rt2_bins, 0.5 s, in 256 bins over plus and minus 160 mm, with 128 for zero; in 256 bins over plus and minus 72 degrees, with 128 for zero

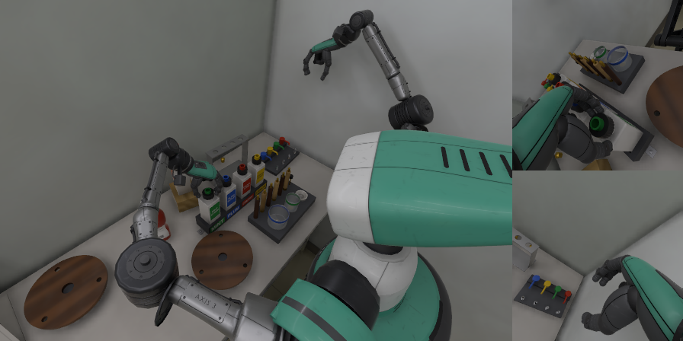R 518 -492 461, 0 0 -100, 100 -1 0, 53, tips 15 13 124, 24 80 126, 7 81 125, -10 40 66, -22 39 59. L 539 40 186, 1 2 -100, 41 91 2, 46, tips 15 -15 124, 24 -75 125, 6 -77 126, -10 -42 58, -22 -41 52. Base. Camera 97 348 800, 45 -57 -69, -74 -67 7

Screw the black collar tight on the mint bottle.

0 128 128 128 128 128 128 115 128 128 128 128 128 128 128 128 128 128 128 128 128 128 128 128 127 128 127 128 222 130 128 126 128 128 128 128 128 128 128 128 129 132 129 129 133 128 128 128
